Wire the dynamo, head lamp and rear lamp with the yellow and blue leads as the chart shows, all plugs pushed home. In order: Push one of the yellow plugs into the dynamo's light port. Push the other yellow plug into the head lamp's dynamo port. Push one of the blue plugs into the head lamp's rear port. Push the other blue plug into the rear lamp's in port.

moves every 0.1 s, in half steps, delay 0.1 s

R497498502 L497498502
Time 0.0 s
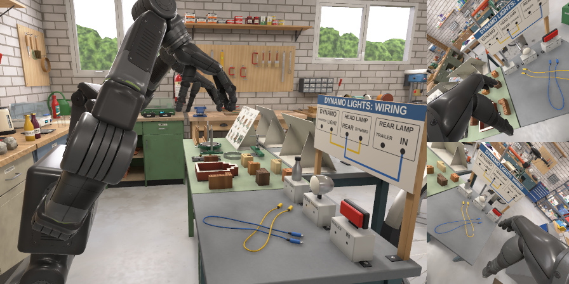C512 R496510410500600500596500528096t515488623i521606624m504606625r487607622l472604602e456522358 L492521500500600500404500472096t515512623i521394624m504394625r487393622l472396602e422513543

Rm500498500
Ri498500500m500481499r500489501l500498501
Ri496500500m500456485r500458494l502476507
Ri495500500m502445462r502437467l506446496
Rm502459456r503449447l507439468
Ri498500500m502482469r502477457l505461455
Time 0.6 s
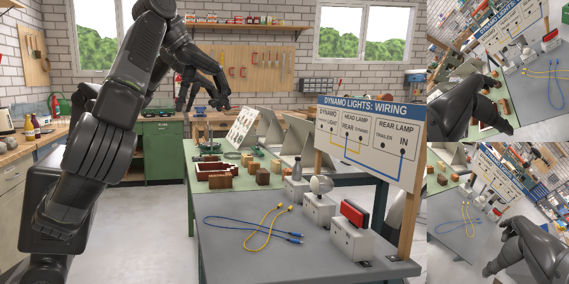C512 R496510410500600500596500528073t515488623i516605624m505548591r489543591l477550598e456522358 L492521500500600500404500472096t515512623i521394624m504394625r487393622l472396602e422513543

Rl501489465
Rm500499494r500500496l500500486
Rm500500495r500500498l501500497
Rr500500498l501500498 B504502501
Rr500500498 B514508504
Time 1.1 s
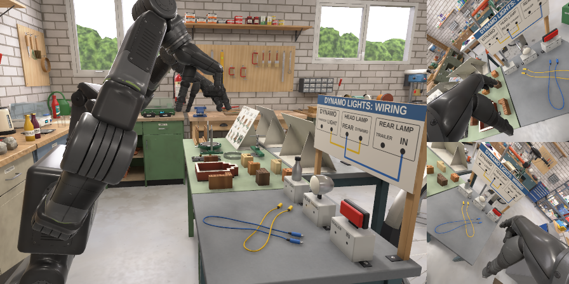C512 R496510410500600500596500528072t515488623i515605624m506543575r490540570l479538563e456522358 L492520500500600500404500472096t515512623i521394624m504394625r487393622l472396602e422513543

Rr500500498l500500498 B526516508
Rr500500498 B537523511
Rl500500499 B545527514
Rl500501499 B549529515
Rr500501499 B546528514
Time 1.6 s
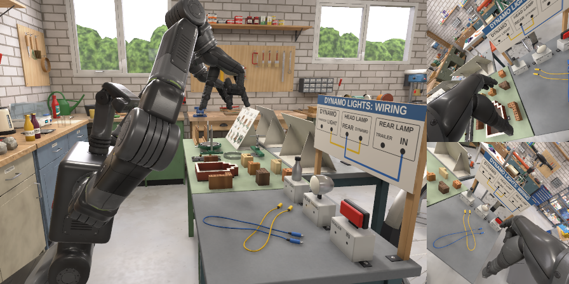C512 R512510432500600500595500531072t515488623i515605624m506543574r490539567l479538561e472522374 L505521521500600500405500468096t515512623i521394624m504394625r487393622l472396602e431513559

B541525512
B532519510
B521512506
hold
hold
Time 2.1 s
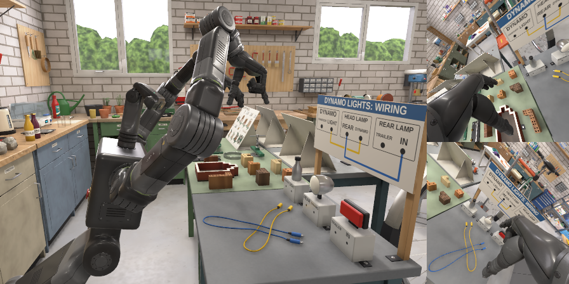C512 R527510452500600500594500535072t515488623i515605624m506543574r490540566l479539560e490522395 L516521541500600499406500465096t515512623i521394624m504394625r487393622l472396602e442512577

hold
hold
hold
hold
hold
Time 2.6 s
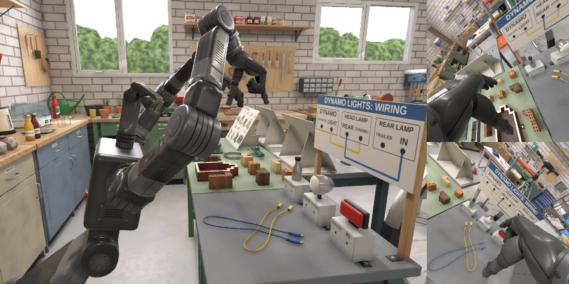C512 R526510451500600500594500535072t515488623i515605624m506543574r490540566l479539560e491522395 L516521540500600500406500465096t515512623i521394624m504394625r487393622l472396602e442513577

hold
hold
hold
R506518513505510492500t500503501i500497501
R515540524511520484500t500509502i500492502
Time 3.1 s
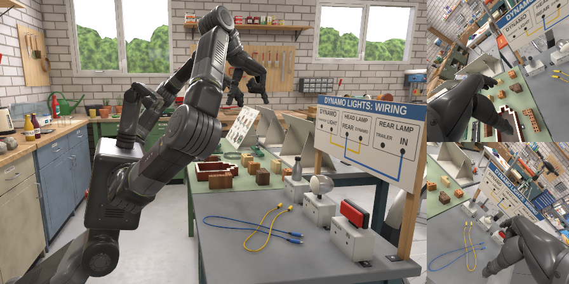C512 R526510451501600501594499534072t515488623i515605624m506543574r490540566l479539560e490522395 L515520540500600500406500465096t515512623i521394624m504394625r487393622l472396602e442513577

R520560532520526476500t500511501i500489501
R523572537525532472500t500511501i500488500
R527584542532536475500t500509498i500489494
R530590547534536479500t500509492i500488486
R531592549534536486500t500511486i501488484e516532492
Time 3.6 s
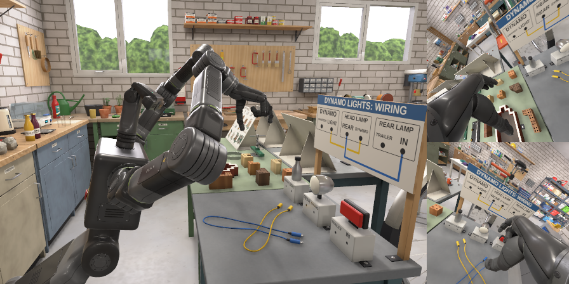C512 R534530461525595519597474503046t515504624i516587622m506543574r490540566l479539560e493533387 L515520540500600500406500465096t515512623i521394624m504394625r487393622l472396602e442513577

R533592548531534492500t501510484i501490488e520522506
R532590546527534502500t501510489i501490495e530516521
R532592546526534507500t501512495i501491499e537512536
R534592547520534513500t501510498i501489500e543510549
R534594547514536519500t501511499i501495500e547508563
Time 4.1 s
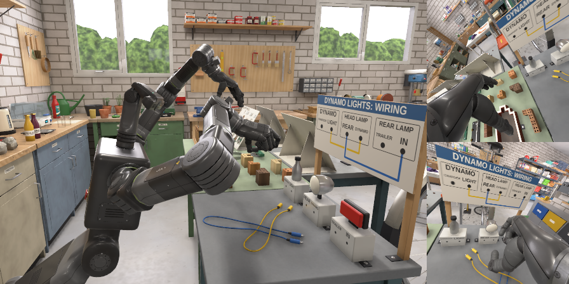C512 R546558476534588533590479462018t517523607i517568608m506543574r490540566l479539560e502540393 L515520540500600500406500465096t515512623i521394624m504394625r487393622l472396602e442513577

R533592545510536524500i500496500e546508573
R533594545506536525500i500498500e545512576
R528596541503534519500t499497499i501493498m500500499r500500499l500500499e541518573
R524596534502530515500t499496500i500499500m500500501
R516594525503524508500t500501500i500499500m500500501
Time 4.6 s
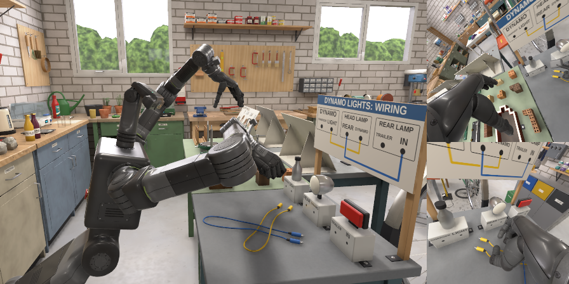C512 R554585487526592528575499434010t517527606i518561607m506543573r490540566l478539559e514544412 L515521540500600500406500465096t515512623i521394624m504394625r487393622l472396602e442512578

R510584515503518498500t501507498i501495498m500500499r500500499l501500499
R504564510504512495500t501501500i500501500m500501500r500500501l501500501
R502544506503508498500t500500501r500500501
R499522503t500499501m500500501l500500501
R498504501
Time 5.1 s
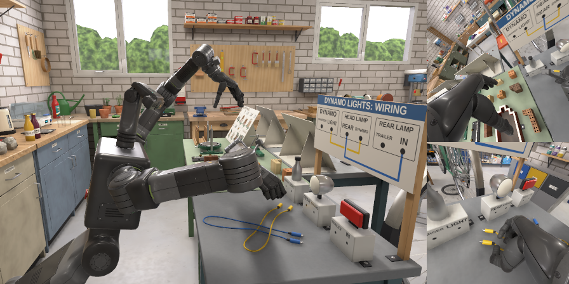C512 R556601489530591528567500426008t517530606i518563608m506544574r490540566l479539560e518551418 L515521540500600500406500465096t515512623i521394624m504394625r487393622l472396602e442512578

hold
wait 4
R496496500
hold
R498496501
hold
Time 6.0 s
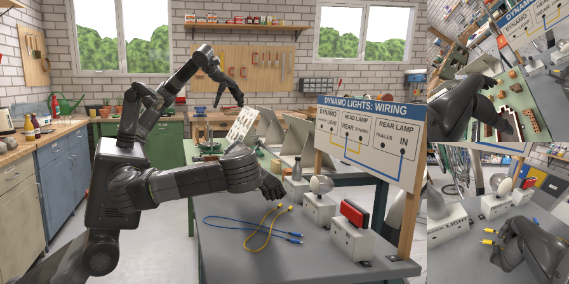C512 R556601489530591528567500426008t517531606i518563608m506543574r490540566l479539560e518551418 L515521540500600500406500465096t515512623i521394624m504394625r487393622l472396602e442512578

hold
R510516505
R524536511499502498500
R525546510
R517542508
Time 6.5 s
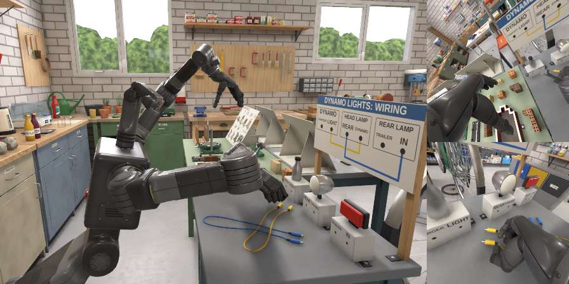C512 R560606491530591527567500426008t517531606i518563608m506543574r490540566l479539560e519555420 L515521540500600500406500465096t515512623i521394624m504394625r487393622l472396602e442512578

R507534503
R500526500
R497514499
hold
hold
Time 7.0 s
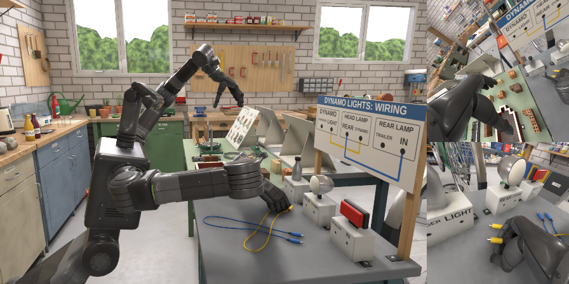C512 R562613492531591527567499426007t518531606i518563607m506543574r490540566l479539560e520558421 L515520540500600500406500465096t515512623i521394624m504394625r487393622l472396602e442512578

Rt499499501
hold
Ri499500501
Rt500502501i500498500
Rt499504501i500496501
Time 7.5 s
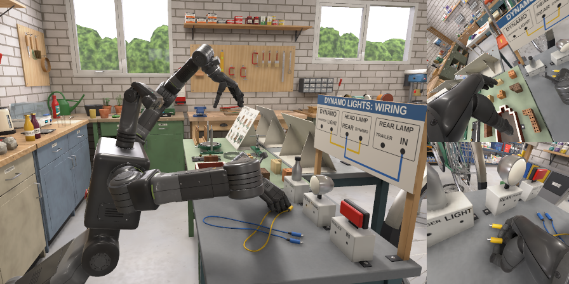C512 R562613492531591527567499426007t518531606i518563608m506543574r490540566l479539560e520558421 L515521540500600500406500465096t515512623i521394624m504394625r487393622l472396602e442512578

Ri501495500
Rt500503500i501495500
Rt500502500i501495500
Rt500499499i500498499
Rt500503498i500496497m500500498r500500497l500500498
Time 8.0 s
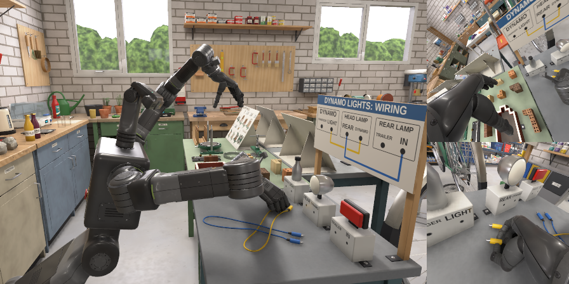C512 R562613492531591527567500426002t518534606i519558608m506543574r490540566l479539560e520558421 L515521540500600500406500465096t515512623i521394624m504394625r487393622l472396602e442512578

Rt500507496i501493495m500500497l501500497
R498500501t500508497m500500497r500500497
R497486502500504500500t500508497i501493497m500500497r500500497l501501497
R497470507500512500500m500500497r500500497
R496466524500530500500t500505498i500495499m500500497r500500497l500500498e503480562
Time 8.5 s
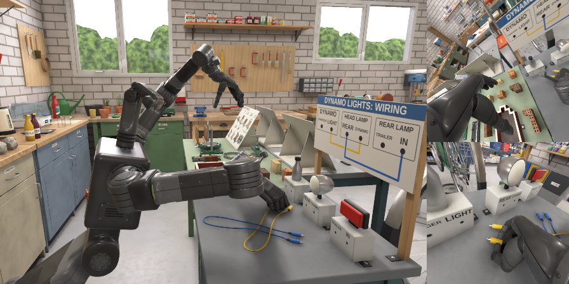C512 R562611492532591526564500423000t518535605i519557606m506543570r490540562l479540556e520556423 L516521540500600500406500465096t515512623i521394624m504394625r487393622l472396602e442512578

R494474539498548501500t500503499i500498500m500500497r500500497l500500498e502476598
R495478548498558501500m500500497l500500498e492464619
R496478545500560500500t501504498i501496498m500500497r500501497l500501498e481460620
R495480536500548500500t501505497i501495497m500500497l500501498e478470597
R495486527500534500500t500506497i501494497m500501498e484492569
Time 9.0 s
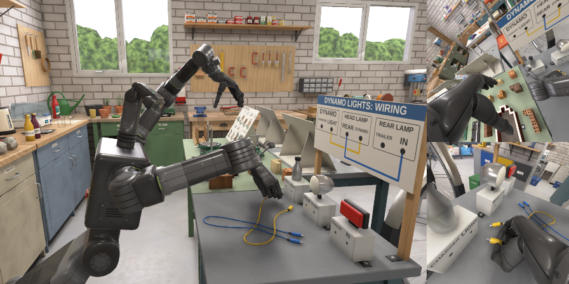C512 R561606503539592508520500402001t518535606i519557607m506543565r490541558l479541552e517548450 L515521540500600500406500465096t515512623i521394624m504394625r487393622l472396602e442513577

R499492513500518500500t500507497i501493497m500501498r500501499l500501499e491500539
R498498501500506500500t500506497i501494497m500501499l500501499
R499496498t500503499i500497499m500501499
Rr499501499
Rr499502499
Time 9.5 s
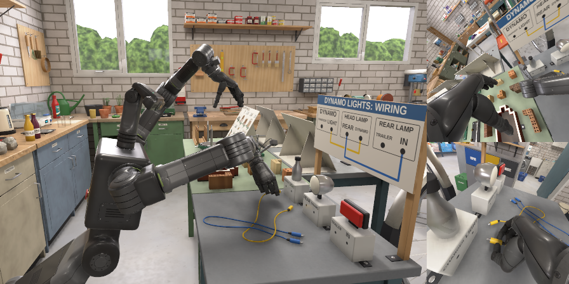C512 R561605504540592505512500401002t518535606i518557608m506545563r490541557l478542551e516547455 L515520540500600500406500465096t515512623i521394624m504394625r487393622l472396602e442513577

Rm500500501
hold
hold
R514498500500510500500t501506497i501495497r500500501l501499501
R528498503499518503500t501509495i502492495
R532498506499516503500t501510495
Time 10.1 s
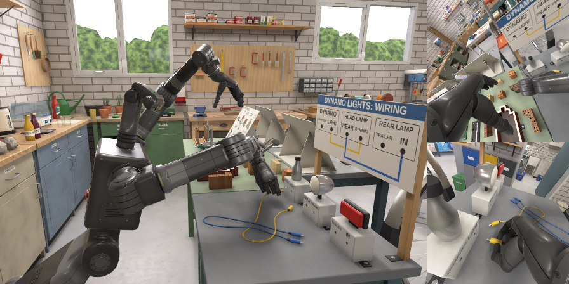C512 R564605505539592502506500400001t518535606i519557607m506545564r490543557l478541552e516549459 L515520540500600500406500465096t515512623i521394624m504394625r487393622l472396602e442513577

R527498505499512503500t501511495i502491496r500500499l500501499
R520498502t501510495m500500499
R514498500
R509498499
R506498498
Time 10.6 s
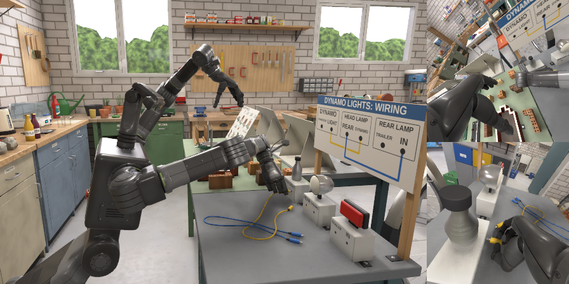C512 R570605506538593500500499400001t518535606i520557608m506545563r490543556l478542551e515552463 L515521540500600500406500465096t515512623i521394624m504394625r487393622l472396602e442513577

R506498498
R506496498
R506496498t502511494i500489494
R508496497t503513493i501487493
Rt504516491i503486492
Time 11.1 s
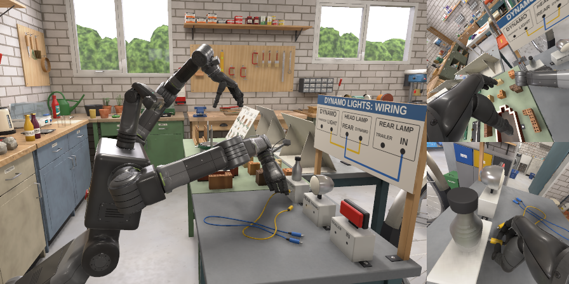C512 R571605506538593500501499400001t516535606i518557608m506545563r490543556l478542551e515553465 L515520540500600500406500465096t515512623i521394624m504394625r487393622l472396602e442513577

R508498497t504518489i503484490
R510498496t505520487i504483488
R510496496t505521486i505481487
R510496496i504481486
R511498495
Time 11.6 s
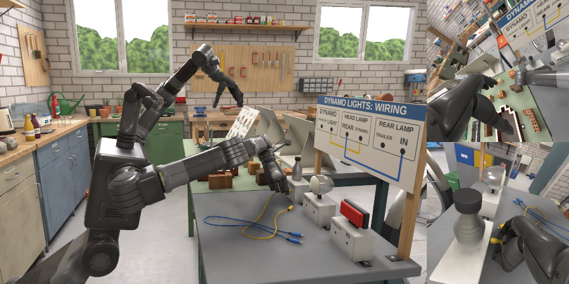C512 R572605506538593500501499400000t516536606i518557608m506545563r490543556l478542551e515553465 L515520540500600500406500465096t515512623i521394624m504394625r487393622l472396602e442513577

R511498495
R512498497
R514498496
R514496496
R513498494
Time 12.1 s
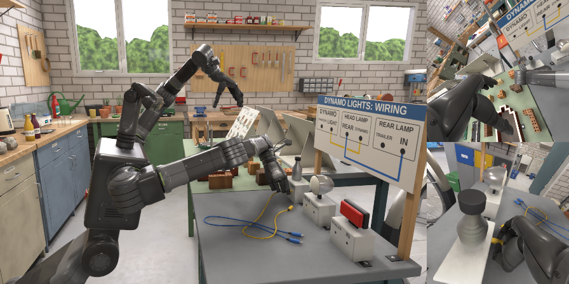C512 R573605506538593500501499400000t515536606i518557608m506545563r490543556l478542551e514554467 L515521540500600500406500465096t515512623i521394624m504394625r487393622l472396602e442513577

R511498495
hold
R513498494
hold
hold
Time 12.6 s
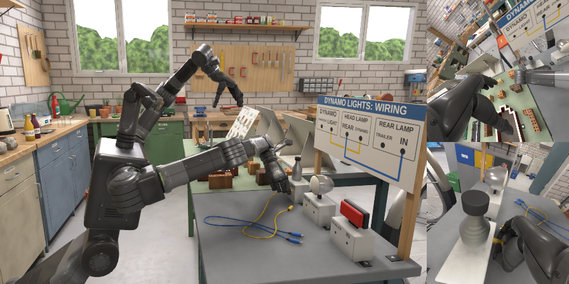C512 R574605506538593500501499400000t515536605i518557608m506545563r490543556l478542551e514554467 L515520540500600500406500465096t515512623i521394624m504394625r487393622l472396602e442513577

R511498495t506520487i505480486
hold
Rt504515491i503484490
R510498496t502505497i501494497
R505498497t501499500i500501500
R501498497t501499500
R496498498t501498500i500502500
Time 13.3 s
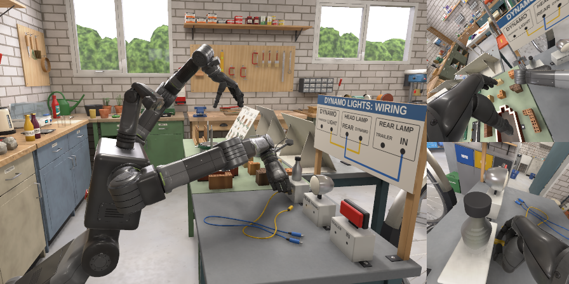C512 R574605506538592500500499400001t514535605i518558608m506545563r490543556l478542551e514554467 L516521540500600500406500465096t515512623i521394624m504394625r487393622l472396602e443513577

Rt501497501i500502500
R494494499t501495501i499505500m500499502r500499501l500499501
R489474497t502494501i499505500m500499506r500497503
R482454495500498500500t502498501m500498507r500498506l501498505
R479450482502486499500t502500500i500501500m500499507l501499503
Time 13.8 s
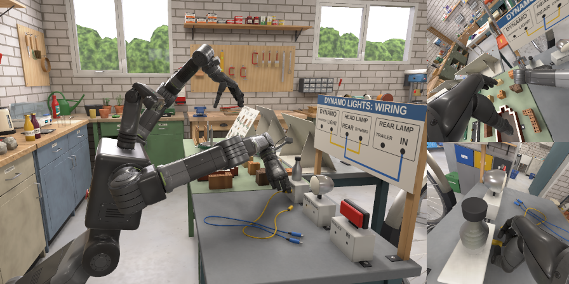C512 R572600506538593500501499400010t516529606i518564608m506544568r490540559l478541553e514550465 L516521540500600500406500465096t515512623i521394624m504394625r487393622l472396602e442513577

R479460471502470499500m500500506r500500503l501499506
R483476454499454498500r500500502l500499504e509452398 Le501502502
R486490445499440498500r500500502l500499504e504456379
R488498439502432499500r500500502
R487502438503430501500r500500502
